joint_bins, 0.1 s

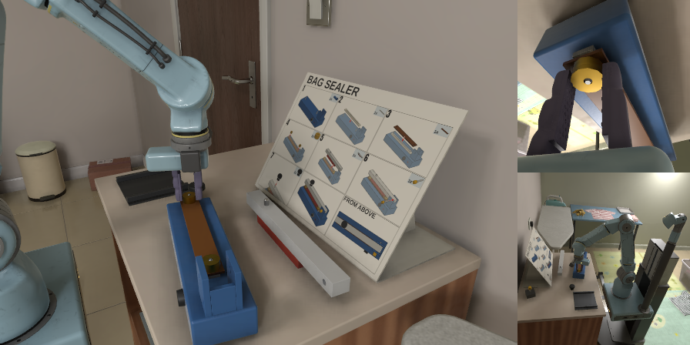R joints -10 9 -22 125 -10 55 83, 410 -62 76, -1 0 -100, 92 -39 -1, 23. Torso joints 414. Base. Camera 211 -688 398, 43 81 -40, 88 -48 -2

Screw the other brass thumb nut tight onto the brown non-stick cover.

126 128 125 128 129 128 145 0 128 128 128 128
